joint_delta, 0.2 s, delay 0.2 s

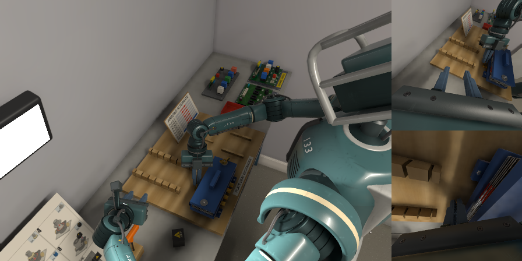R joints 56 10 -74 74 -104 82 109, 428 46 46, -23 29 -93, -78 -63 0, 3. L joints 35 70 -47 97 -58 46 -66, 490 270 166, 37 -74 -56, -89 -45 0, 34. Torso joints 505. Base. Camera 69 565 946, 41 -57 -71, -80 -60 2

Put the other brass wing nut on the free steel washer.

R513506507513509515508497 B500500500
